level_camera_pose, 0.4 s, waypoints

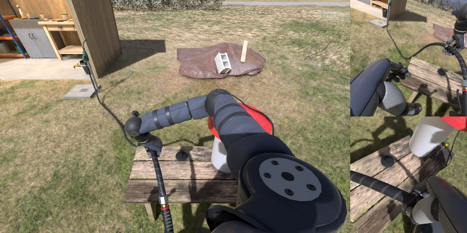R -124 590 455, -33 94 2, 89 31 33, 0, tips 16 44 123, 20 54 124, 5 41 121, -12 46 121, -28 54 109. L -273 540 67, 65 62 44, 55 1 -84, 62, tips 16 -12 125, 21 -87 126, 4 -91 125, -12 -91 122, -27 -93 108. Head -45 39. Camera 1338, 0 63 78, 100 0 0
R469648364467594502589531533000t500500500i500500500m500500500r500500500l500500500 L432635267565562544555501416062t500500500i500500500m500500500r500500500l500500500 E500500

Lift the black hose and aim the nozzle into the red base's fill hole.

R467628358466594495575530559000t506540473i499477489m500494496l501499500 L423622271568562538550499413070t499508499i500498499m500501500r500501500l500501501
